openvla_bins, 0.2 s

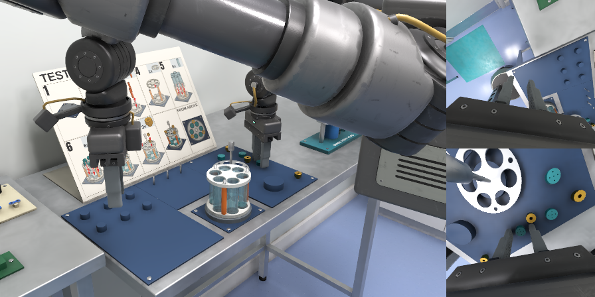R 97 28 1127, -1 91 42, -39 -39 84, 35. L -167 70 678, -1 91 41, -14 -41 90, 29. Base. Camera 492, 1 -91 -42

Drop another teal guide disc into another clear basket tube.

128 128 128 128 128 128 36 128 128 128 128 128 128 66 128 128 128
